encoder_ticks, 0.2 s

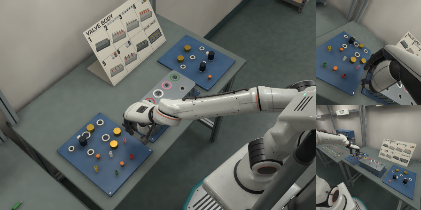R joints -46 -11 120 -45 50 40, 451 314 111, 2 -1 -100, 98 19 2, 31, tips 22 39 177, 34 91 178, 9 91 178, -14 57 94, -30 55 85. Torso joints 387. Base. Camera -111 679 1224, 45 -38 -81, -64 -77 0
1524,1926,3416,1533,2613,2507,31,22,39,177,34,91,178,9,91,178,-14,57,94,-30,55,85,387,0,0,2048

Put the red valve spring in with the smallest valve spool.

1459,1968,3404,1497,2621,2597,26,22,40,177,34,88,178,9,89,178,-14,57,93,-30,55,84,387,0,0,2048
